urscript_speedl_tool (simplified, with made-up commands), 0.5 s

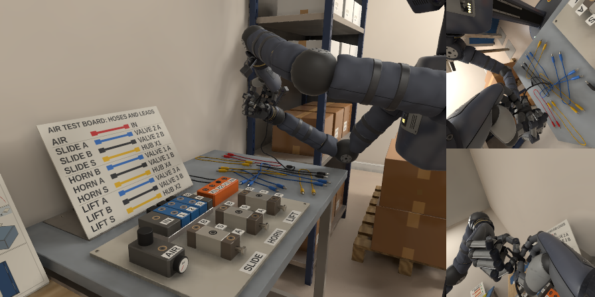R 110 130 1070, -2 -6 -100, -90 -44 5, 1, tips 17 35 105, 19 59 107, 7 43 69, -10 41 61, -22 40 54. L 120 119 1094, -29 65 70, -89 -45 5, 0, tips 18 -35 107, 19 -56 108, 6 -44 68, -10 -40 61, -21 -40 54. Base. Camera 1251, 0 25 97, 100 0 0

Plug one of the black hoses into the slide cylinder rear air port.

right: speedl(in_tool([-0.001, -0.002, -0.007, 0.00, 0.00, 0.00]), a=5)
right: rq_move(212)
right: set_thumb([0.001, -0.013, 0.001])
right: set_index([-0.002, 0.005, 0.000])
right: set_middle([0.000, -0.001, 0.008])
right: set_ring([-0.002, 0.001, 0.006])
right: set_little([0.000, -0.001, 0.002])
left: speedl(in_tool([0.000, 0.000, 0.000, 0.00, 0.00, 0.00]), a=5)
left: rq_move(255)
left: set_thumb([0.000, 0.000, 0.000])
left: set_index([0.001, 0.003, -0.003])
left: set_middle([0.000, 0.000, -0.006])
left: set_ring([0.002, 0.000, -0.003])
left: set_little([-0.001, -0.002, -0.004])
set_base([0.000, 0.000, 0.000])
